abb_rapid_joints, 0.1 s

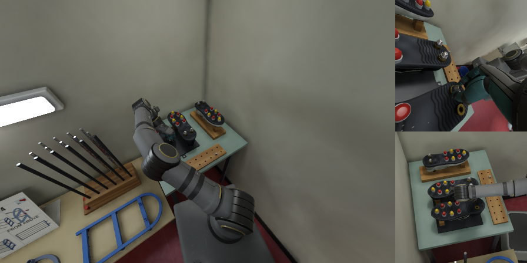R joints -53 62 -60 60 25 108 134, 473 134 938, 1 1 -100, -68 -73 -1, 7, tips 14 27 104, 14 54 106, 6 38 53. Torso joints 520. Base. Camera 14 135 1490, 63 -21 -75, -32 -95 0
MoveAbsJ [-53.2,61.6,-60.1,60.2,24.9,108.0,134.3], vmax, fine, tool0;
g_MoveTo 6.5;
Set_thumb [13.6,26.9,104.1];
Set_index [14.4,53.8,105.6];
Set_middle [5.8,38.1,52.9];
Set_torso [519.9];
Set_base [0.0,0.0,0.0];

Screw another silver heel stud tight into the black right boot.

MoveAbsJ [-52.8,61.8,-60.0,59.7,25.1,108.4,134.4], vmax, fine, tool0;
g_MoveTo 9.2;
Set_thumb [13.6,24.5,104.1];
Set_index [15.6,55.7,105.7];
Set_middle [5.8,37.4,53.4];
